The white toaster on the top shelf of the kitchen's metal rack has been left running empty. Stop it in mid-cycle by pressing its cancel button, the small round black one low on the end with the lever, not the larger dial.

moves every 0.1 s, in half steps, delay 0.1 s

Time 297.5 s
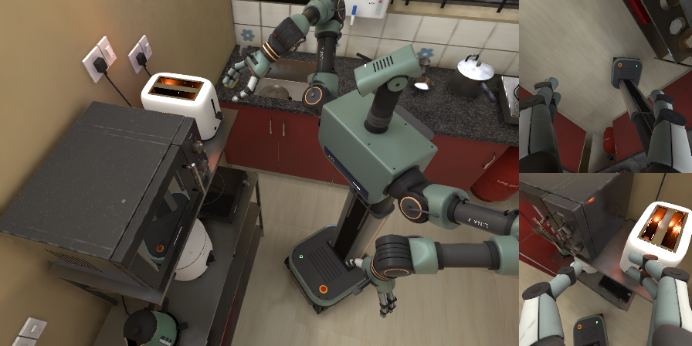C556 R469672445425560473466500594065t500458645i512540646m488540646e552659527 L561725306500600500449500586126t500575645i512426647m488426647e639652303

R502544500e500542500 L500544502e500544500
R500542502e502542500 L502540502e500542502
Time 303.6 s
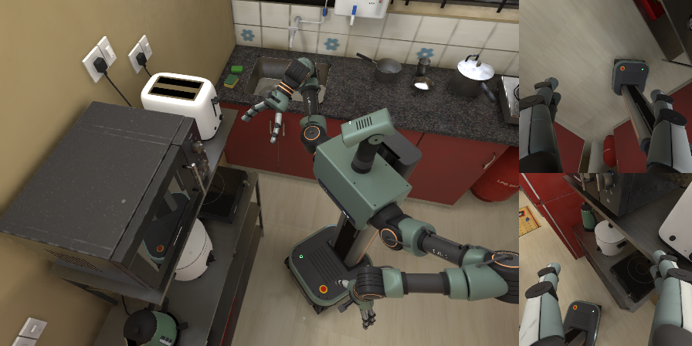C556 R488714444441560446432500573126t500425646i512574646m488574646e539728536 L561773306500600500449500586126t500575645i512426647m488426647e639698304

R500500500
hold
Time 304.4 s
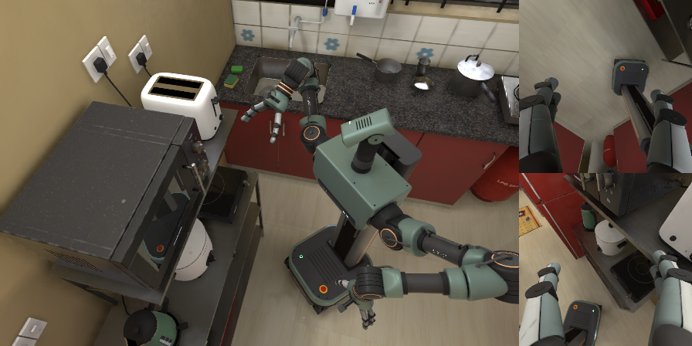C556 R488714444441560446432500573126t500425646i512574646m488574646e539728536 L561773306500600500449500586126t500575645i512426647m488426647e639698304

done
